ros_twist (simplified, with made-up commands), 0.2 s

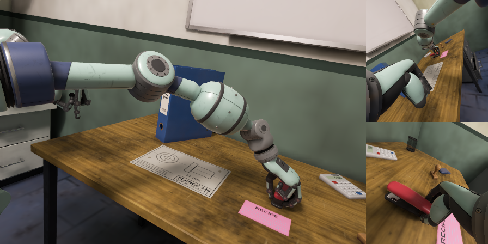R 537 -782 784, 16 -6 -98, -19 -98 3, 26, tips 14 26 124, 24 67 125, 5 67 125, -10 43 55. L 353 -203 926, 17 -29 -94, -46 82 -33, 0, tips 21 -44 80, 18 -45 123, 7 -43 75, -10 -40 66. Camera -144 -676 1147, 91 30 -29, 36 -92 17

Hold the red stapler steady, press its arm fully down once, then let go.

right_twist: {linear: {x: 0.000, y: 0.000, z: 0.000}, angular: {x: 0.00, y: 0.00, z: 0.00}}
right_gripper: {position: 0.046}
right_thumb: {thumb_x: 0.000, thumb_y: -0.039, thumb_z: -0.002}
right_index: {index_x: 0.000, index_y: 0.038, index_z: 0.000}
right_middle: {middle_x: 0.005, middle_y: 0.038, middle_z: 0.000}
right_ring: {ring_x: 0.000, ring_y: -0.003, ring_z: 0.024}
left_twist: {linear: {x: 0.000, y: 0.000, z: 0.000}, angular: {x: 0.00, y: 0.00, z: 0.00}}
left_gripper: {position: 0.000}
left_thumb: {thumb_x: 0.000, thumb_y: 0.000, thumb_z: 0.000}
left_index: {index_x: 0.000, index_y: 0.000, index_z: 0.000}
left_middle: {middle_x: 0.000, middle_y: 0.000, middle_z: 0.000}
left_ring: {ring_x: 0.000, ring_y: 0.000, ring_z: 0.000}
